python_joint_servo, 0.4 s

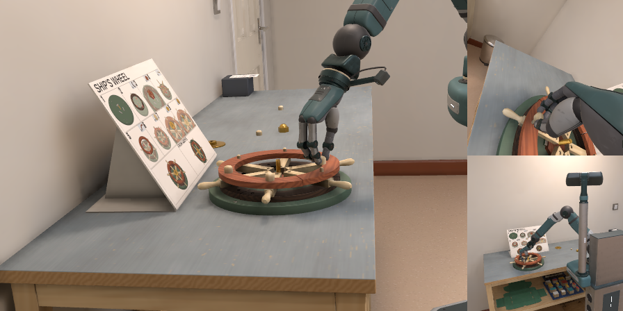R joints -49 32 104 7 0, 444 459 91, 0 0 -100, 66 75 0, 9, tips 15 35 124, 24 61 126, 7 56 125. Torso joints 597. Base. Camera 341 1669 417, 22 -94 -25, -98 -21 -7
arm.servo_j([-0.849, 0.559, 1.813, 0.126, -0.001])
arm.gripper.move(0.009)
arm.move_thumb(0.015, 0.035, 0.124)
arm.move_index(0.024, 0.061, 0.126)
arm.move_middle(0.007, 0.056, 0.125)
torso.move(0.597)
base.move(0.000, 0.000, 0.000)

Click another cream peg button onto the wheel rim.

arm.servo_j([-0.846, 0.565, 1.820, 0.113, -0.004])
arm.gripper.move(0.000)
arm.move_thumb(0.018, 0.045, 0.121)
arm.move_index(0.022, 0.054, 0.123)
arm.move_middle(0.006, 0.054, 0.124)
